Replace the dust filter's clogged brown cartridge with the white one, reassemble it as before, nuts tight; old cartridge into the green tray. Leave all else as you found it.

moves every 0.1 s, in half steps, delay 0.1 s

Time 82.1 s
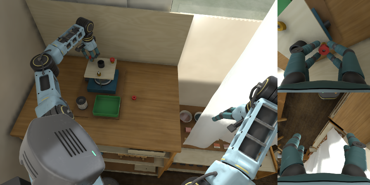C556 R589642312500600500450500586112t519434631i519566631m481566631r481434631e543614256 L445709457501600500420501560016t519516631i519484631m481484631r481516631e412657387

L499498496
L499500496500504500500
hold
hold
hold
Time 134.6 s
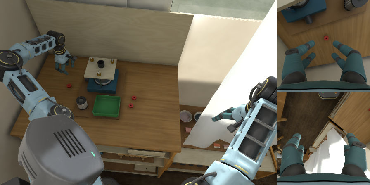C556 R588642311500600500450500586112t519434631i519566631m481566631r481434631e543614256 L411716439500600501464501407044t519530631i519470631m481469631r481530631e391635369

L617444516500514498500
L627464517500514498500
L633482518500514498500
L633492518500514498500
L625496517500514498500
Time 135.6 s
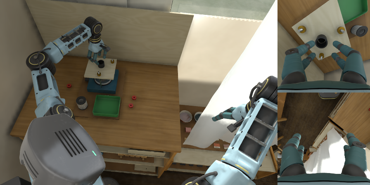C556 R589642312500600500450500586112t519434631i519566631m481566631r481434631e543614256 L458701447500600499445499417044t519530631i519470631m481469631r481530631e411654387

hold
hold
hold
hold
hold
L500512498t500495500i500505500m500504500r500495500
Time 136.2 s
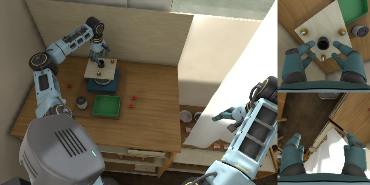C556 R589642312500600500450500586112t519434631i519566631m481566631r481434631e543614256 L460701447500600499444499417044t519530631i519470631m481469631r481530631e412655387

L500526498
L500540498t500495500i500505500m500504500
L498544498t500495500i500505500m500504500r500495500
L499540496t500495500i500505500m500504500r500495500
L499532496t500495500i500505500m500504500
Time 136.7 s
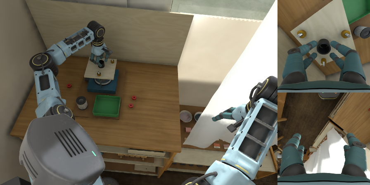C556 R589642312500600500450500586112t519434631i519566631m481566631r481434631e543614256 L460708447500600499444499417031t519523631i519476631m481474631r481524631e412656387

L499520496t500495500i500505500m500504500r500496500
Lt500495500i500505500m500504500r500496500
Lt500495500i500505500m500504500r500496500
Lt500500499i500499500m500504500r500496500
Lt500501500i500499500m500504501r500501500
Lt500493498i500510497m500507498r500491497
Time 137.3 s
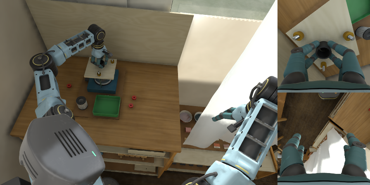C556 R589642312500600500450500586112t519434631i519566631m481566631r481434631e543614256 L460712447500600499444499417020t519518631i519481631m481480631r481519631e412656387

L499496496t500483493i500525489m500521491r500477490
L499494496t500476489i500534482m500530484r500467483
L499488496i500532482r500469483
L499482496t499478489i500535479m500533481r500467480
L499478496t499476486i500538474m500536477r500464476
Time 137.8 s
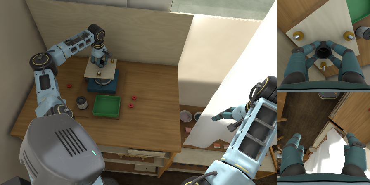C556 R589642312500600500450500586112t519434631i519566631m481566631r481434631e543614256 L460712447500600499444499417013t520513630i519484631m481483630r481516630e412656387

L499480496t499474484i500541470m500539473r500461472
L499484496
Lt498475486
Li500541471r500461473
hold
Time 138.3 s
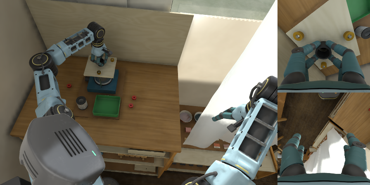C556 R589642312500600500450500586112t519434631i519566631m481566631r481434631e543614256 L460709447500600500444499417012t520512629i519485630m481484630r481515630e412655387

hold
L499486496
L499476496
L499462496
L499454496
L499446496
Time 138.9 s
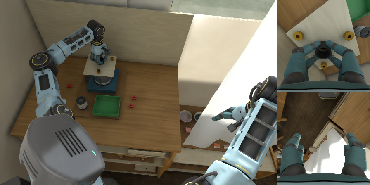C556 R589642312500600500450500586112t519434631i519566631m481566631r481434631e543614256 L460705447500600500444500417012t520512629i519485630m481484630r481515630e412655387

L499444494
L506448489
L511456481
L521468469
L531480456
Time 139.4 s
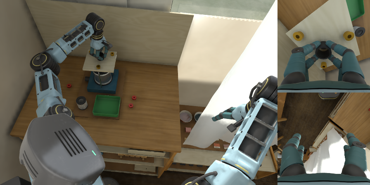C556 R589642312500600500450500586112t519434631i519566631m481566631r481434631e543614256 L461695446500600500444500417012t520512629i519485630m481484630r481515630e413655388

L538490447
L543498442
L546502438
L548504435
L553502433
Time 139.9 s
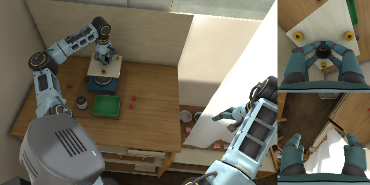C556 R589642312500600500450500586112t519434631i519566631m481566631r481434631e543614256 L469694437499600500444500417012t520512629i519485630m481484630r481515630e412654387

L556502428i501541471m501539473r501461473
L560502424
L560502422
L562504423t498476487i501541471m501539473r501461473
L560506422i501541471m501539473r501461473
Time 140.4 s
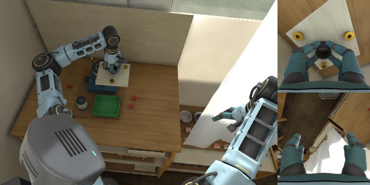C556 R589642312500600500450500586112t519434631i519566631m481566631r481434631e543614256 L481695422499600500444500417012t520512629i519485630m481484630r481515630e414657388

L560510422i501541471m501539473r501461473
L558516426i501541471m501539473r501461473
L553524429i501541471m501539473r501461473e537528508
L548530437i501541470m501539472r501461472
L543538444i501541470m501539472r501461472
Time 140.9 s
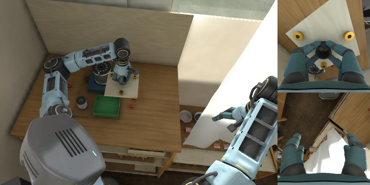C556 R589642312500600500450500586112t519434631i519566631m481566631r481434631e543614256 L495699406499600500444500417012t520512629i519485630m481484630r481515630e422663390

L538542451i501541471m502539473r502461473
L533546456i502541471m502539473r502461473
L531548458i502541470m502539472r502461472
L528548460i502541470m502539472r502461472
L528548460i502541470m502539472r502461472
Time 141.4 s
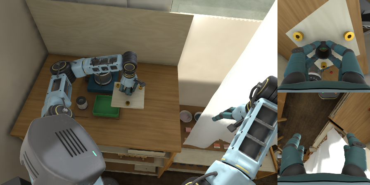C556 R589642312500600500450500586112t519434631i519566631m481566631r481434631e543614256 L503709396499600500444499417012t520513629i519485630m481484630r481515630e428669390

L530548460i502541470m502539472r502461472
L531548458i502541470m502539472r502461472
L528548460i502541470m502539472r502461472
L528548460t497476487i502541470m502539472r502461472
L528548460i502541470m502539472r502461472
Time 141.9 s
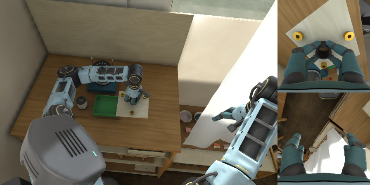C556 R589642312500600500450500586112t519434631i519566631m481566631r481434631e543614256 L509720388500600500444499417012t520513629i519485630m481484630r481515630e433675389

L528548460i502541470m502539472r502461472
L530548460i502541470m502539472r502461472
L530548460i502541470m502539472r502461472
L526548463i502541470m502539472r502461472
L521550469i502541470m502539472r502461472
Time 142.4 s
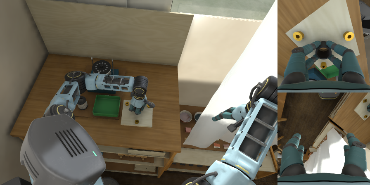C556 R589642312500600500450500586112t519434631i519566631m481566631r481434631e543614256 L516732380499600500444499417012t519513630i519485630m481484630r481515630e439682387

L514552478i502541470m502539472r502461472
L506554487i502541470m502539472r502461472
L503554492i502541470m502539472r502461472
L501552496i502541470m502539472r502461472
L499548496i502541470m502539472r502461472
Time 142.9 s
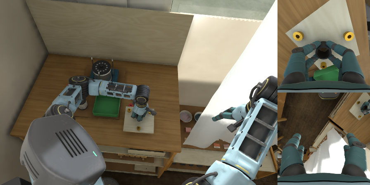C556 R589642312500600500450500586112t519434631i519566631m481566631r481434631e543614256 L519744377500600500444499417012t519513630i519485630m481484630r481515630e442687385

L498540498i502541470m502539472r502461472
L498532498t498476487i502541470m502539472r502461472
L498522498i502541470m502539472r502461472
L499512496i502541470m502539472r502461472
Li502541470m502539472r502461473
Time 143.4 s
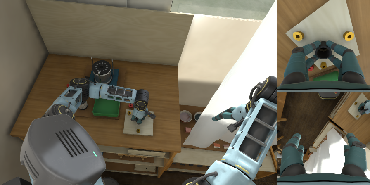C556 R589642312500600500450500586112t519434631i519566631m481566631r481434631e543614256 L519752377500600500444499417012t519513630i519485630m481484630r481515630e442690383

Li502541470m502539472r502461473
Li502541470m502539472r502461473
Li502541470m502539472r502461473
Li502541470m502539472r502461473
L498500498t499487495i502524488m502523489r502478489
Lt500499500i500499500m500499500r500499500
L498498498t500502500i500498500m500498500r500502500
Lt500504500i500496500m500496500r500504500
Lt499509500i500493500m500493500r500507500
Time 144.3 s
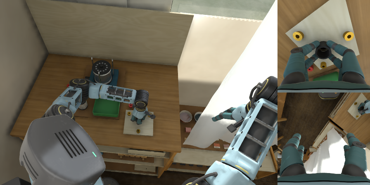C556 R588642312500600500450500586112t519434631i519566631m481566631r481434631e543614256 L518752377500600500444500417017t520515630i519482631m481480630r481518630e442690383

Lt499510500i500493500m500492500r500509500
Lr500506500
Lt500503501m500499501r500502501
Li500499500
L500498498
L500492498
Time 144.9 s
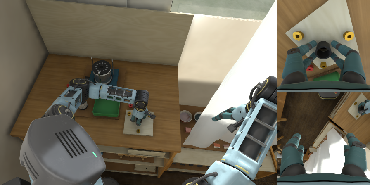C556 R589642312500600500450500586112t519434631i519566631m481566631r481434631e543614256 L518752377500600500444500417035t519525631i519475631m481474631r481525631e442690383

L500482498
L498472498
L498466498
L498470498
hold
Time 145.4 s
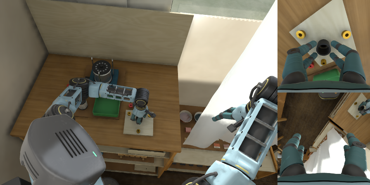C556 R589642312500600500450500586112t519434631i519566631m481566631r481434631e543614256 L518748377500600500444500417035t519525631i519475631m481474631r481525631e442689384

hold
hold
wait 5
L495478505502506500500t500512500i500489500m500489500r500512500
L486458514502512500500t500524500i500477500m500477500r500524500
L468436536500516500500t500533500i500467500m500467500r500534500
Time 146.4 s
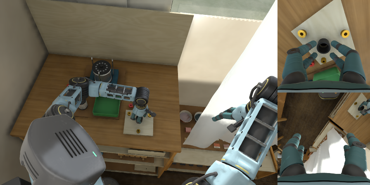C556 R589642312500600500450500586112t519434631i519566631m481566631r481434631e543614256 L518746378500600500443500418039t519528631i519473631m481473631r481527632e442688384

L449426555500516500500t500528500i500468500m500468499r500532499
L436418573500518500500t499518499
L427414582500518500500
L424414587500518500500
L422414587500518500500t500501500m500499500r500501500
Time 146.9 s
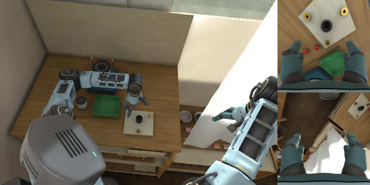C556 R588642312500600500450500586112t519434631i519566631m481566631r481434631e543614256 L508731390500600500433500425112t518565631i519435631m481435631r481565631e431678388

L424414587500518502500
L424414587500518502500
L422416587500516502500
L420420589502516500500
L415432594502516500500
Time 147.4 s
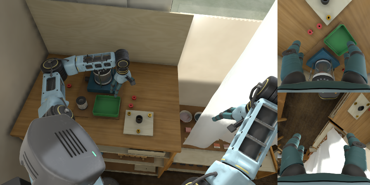C556 R589642312500600500450500586112t519434631i519566631m481566631r481434631e543614256 L492713409500600499424500435112t518566631i519433631m481434631r481566631e418663389

L412444600502518500500
L409462603500518502500
L407478605502518502500
L410490601502518502500
L415496594502518500500
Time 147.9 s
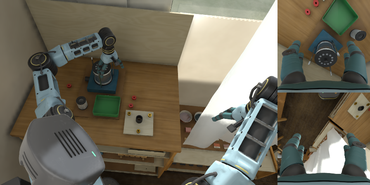C556 R588642312500600500450500586112t519434631i519566631m481566631r481434631e543614256 L474702431500600499416500445112t518566631i519433631m481434631r481566631e411654387

L430498576502518500500
L449500555502516500500
L469500530
L486502512502506502500
L496500501
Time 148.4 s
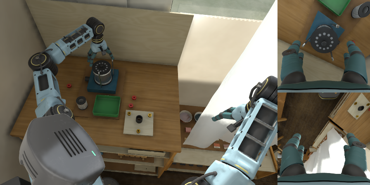C556 R588642312500600500450500586112t519434631i519566631m481566631r481434631e543614256 L460701447501600499410501456112t518566631i519433631m481434631r481566631e412655387

hold
hold
L499514496
L499530496
L499550496
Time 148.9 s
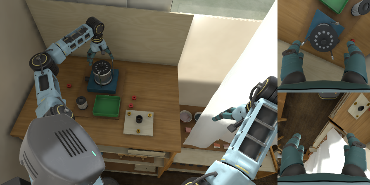C556 R589642312500600500450500586112t519434631i519566631m481566631r481434631e543614256 L460702447500600500410500457112t518566631i519433631m481434631r481566631e412655387

L499558496
L499564496
L499560496
L499550496
L499536496
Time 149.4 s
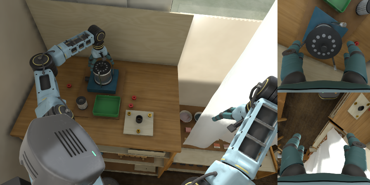C556 R589642312500600500450500586112t519434631i519566631m481566631r481434631e543614256 L460714447500600500410500457112t518566631i519433631m481434631r481566631e412656387

L499520496
hold
hold
hold
Lt500494500i500506500m500506500r500494500
Lt500488500i500512500m500512500r500488500
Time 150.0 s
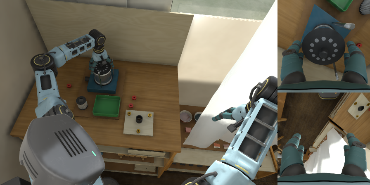C556 R589642312500600500450500586112t519434631i519566631m481566631r481434631e543614256 L460719447500600500410500457112t518566631i519433631m481434631r481566631e412657387

Lt500489500m500512500r500489500
Lt500498501i500503502m500504502r500497502
Lt500492504i500516505m500517505r500485505
Lt500483504i500529505m500531505r500471505
Lt500479503i500533503m500534503r500467503
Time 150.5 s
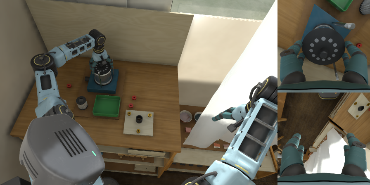C556 R589642312500600500450500586112t519434631i519566631m481566631r481434631e543614256 L460719447500600500410500457103t518560632i519440632m481440632r481560632e412657387

L500498498i500531503
L500494498
L500486498
L498480498
L499482496
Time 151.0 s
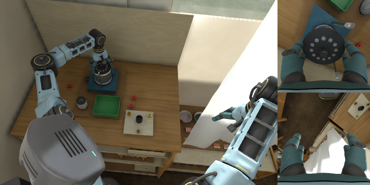C556 R589642312500600500450500586112t519434631i519566631m481566631r481434631e543614256 L460719447500600500410500457101t519558632i519441633m481441632r481559633e412657387

hold
hold
hold
hold
L498476498
L499452496
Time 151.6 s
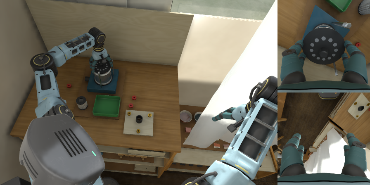C556 R589642312500600500450500586112t519434631i519566631m481566631r481434631e543614256 L460717447500600500410500457101t519558632i519441633m481441632r481559633e412656387

L495424493
L487412490
L467422479
L442446467e452436470
L412472452e431414449
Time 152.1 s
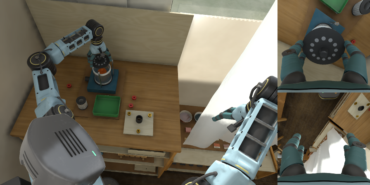C556 R589642312500600500450500586112t519434631i519566631m481566631r481434631e543614256 L458703446500600500410500457101t519558632i519441633m481441632r481559633e410653386

L389490443
L375506434
L371518432
L377536433
L384556438
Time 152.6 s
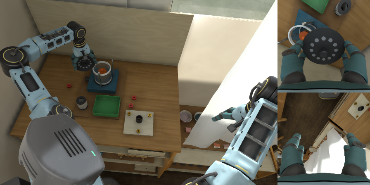C556 R588642311500600500450500586112t519434631i519566631m481566631r481434631e543614256 L437701436500600501410501457101t519558632i519441633m481441632r481559633e394634372

L395578443
L407594449
L416604455
L422610456
L423612458
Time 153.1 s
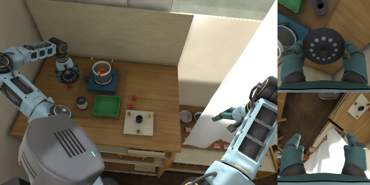C556 R588642312500600500450500586112t519434631i519566631m481566631r481434631e543614256 L415718425501600500410501457101t519558632i519441633m481441632r481559633e387630360

L423612458t499481503i501531503m501533503r501468503
L427612461i501531503m501533503r501468503
L435610464i501531503m501533503r501468503
L454602473i501531502m501533502r501468502
L470588481i501531502m501533502r501468502
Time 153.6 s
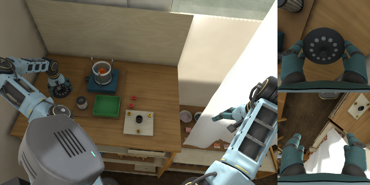C556 R588642312500600500450500586112t519434631i519566631m481566631r481434631e543614256 L399743417501600500410501457101t519558632i519441633m481441632r481559633e385636361

L487564490i501531502m501533502r501468502
L495542495i502531502m501533502r501468502
L499520496i502531502m502533502r502468502
L498508498i502531502m502533502r502468502
Li502531502m502533502r502468502
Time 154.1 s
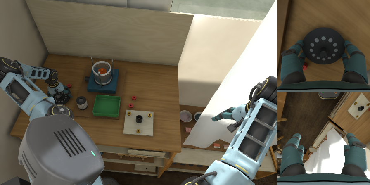C556 R589642312500600500450500586112t519434631i519566631m481566631r481434631e543614256 L396756415500600500410500457101t519558632i519441633m481441632r481559633e387642366

Lt498480503i502531503m502533503r502468503
Li502531503m502533503r502468503
Li502531502m502533502r502468502
Lt500490502i501516503m501517503r501484503
Lt501500500i500501500m500501500r500501500
L500502498t500502500i500498500m500498500r500502500
Lt500503500i500498500m500497500r500502500
hold
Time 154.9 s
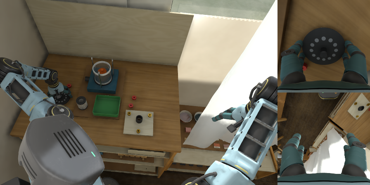C556 R588642312500600500450500586112t519434631i519566631m481566631r481434631e543614256 L396757415500600500410500457105t519560632i519439632m481439632r481561632e387643366

hold
Lt500500501i500500501m500500501r500500501
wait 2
L499498496
L499490496r500499500
L498472498
L504446501
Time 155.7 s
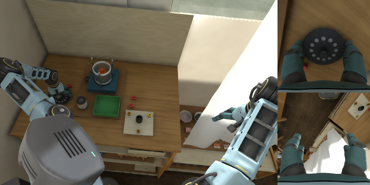C556 R588642312500600500450500586112t519434631i519566631m481566631r481434631e543614256 L396757415500600500410500457108t519562633i519438633m481437633r481562633e387642366

L512418504t500502499i500499499m500499499r500502499
L529400510t500503499i500497499m500498499r500503499
L547390521t500503499m500497499r500503499
L564388530t500502499i500497499m500498499r500503499
L575388536
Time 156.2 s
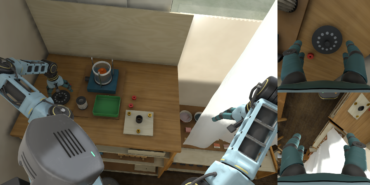C556 R588642311500600500450500586112t519434631i519566631m481566631r481434631e543614256 L400740417500600500410500457112t519565632i519436632m481436632r481564632e385635361

L581390539i500499499m500499499
L583390539
L585392539
L587396542
L594408545
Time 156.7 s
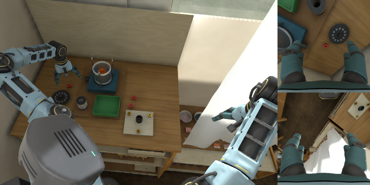C556 R588642312500600500450500586112t519434631i519566631m481566631r481434631e543614256 L416717425500600500410500457112t519566631i519434631m481434631r481566631e387630361

L604424550
L615444556
L622466559
L622482559
L619492557
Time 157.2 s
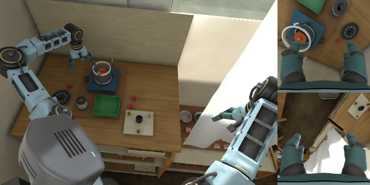C556 R588642312500600500450500586112t519434631i519566631m481566631r481434631e543614256 L438702436499600500410499457112t519566631i519434631m481434631r481566631e396635374

L602498548
L580500534
L554500520
L529500508
hold
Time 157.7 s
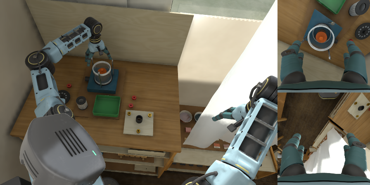C556 R589642312500600500450500586112t519434631i519566631m481566631r481434631e543614256 L458701446500600499410500457112t519566631i519434631m481434631r481566631e411653386

hold
L498498498
hold
L498502498
L500518498
L499536496
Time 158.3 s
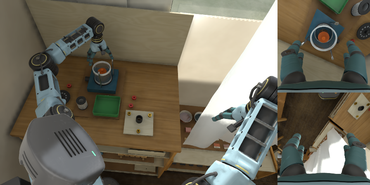C556 R589642312500600500450500586112t519434631i519566631m481566631r481434631e543614256 L460702447500600500410500457112t519566631i519434631m481434631r481566631e412655387

L499556496
L499570496
L498576498
L498576498
L499562496
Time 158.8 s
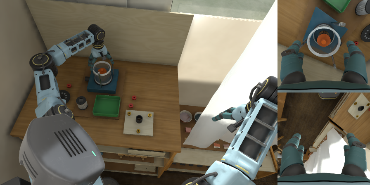C556 R588642312500600500450500586112t519434631i519566631m481566631r481434631e543614256 L460714447500600500410500457112t519566631i519434631m481434631r481566631e412656387

L499548496
L499526496
hold
hold
L499498496
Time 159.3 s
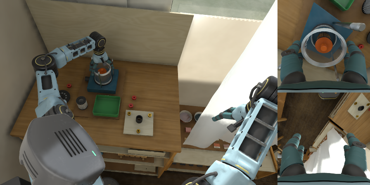C556 R589642312500600500450500586112t519434631i519566631m481566631r481434631e543614256 L460723447500600500410500457112t519566631i519434631m481434631r481566631e413658387

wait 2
Lt500489500i500512500m500512500r500488500
hold
Lt500490499m500510499r500490499
Lt500497502i500507503m500509503r500494503
Lt500489504i500521505m500522505r500482505
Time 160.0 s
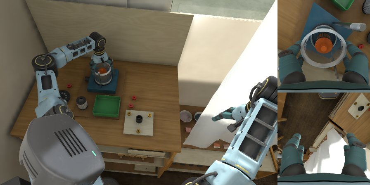C556 R589642312500600500450500586112t519434631i519566631m481566631r481434631e543614256 L460724447500600500410500457101t519558630i519441630m481441630r481558631e412658387

Lt500481504i500533504m500533504r500470504
L499496496i500531503m500532503r500469503
L499494496t499480503
L499488496t499481503
L499480496
L499480496
